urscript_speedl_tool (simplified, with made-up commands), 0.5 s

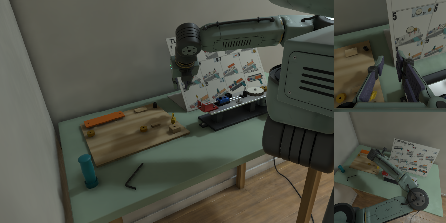R 23 329 848, -9 76 64, 99 -1 15, 28. Base. Camera 457, -4 46 89, 100 9 0

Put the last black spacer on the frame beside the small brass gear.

speedl(in_tool([0.045, -0.155, 0.141, 0.27, -0.08, -0.31]), a=5)
rq_move(196)
set_base([0.000, 0.000, 0.000])
